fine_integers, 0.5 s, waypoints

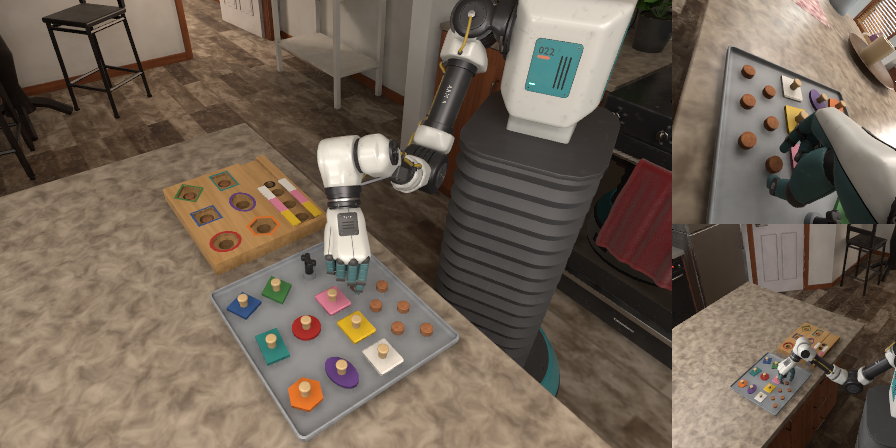R 553 -180 28, 0 0 -100, 80 60 0, 19, tips 15 23 124, 15 70 125, 6 43 74, -10 40 66, -22 39 59. Base. Camera 1086 105 662, -66 -40 -64, -51 86 -1
55313,-18021,2774,14010,28093,-9,1852,1486,2331,12424,1499,7023,12529,643,4343,7414,-983,3984,6565,-2151,3886,5949,0,0,0

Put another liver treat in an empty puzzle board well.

55275,-18023,2001,14010,28084,-8,1874,1471,2326,12424,1486,6983,12522,638,4357,7440,-985,3989,6524,-2117,3866,5961,-3,-1,4
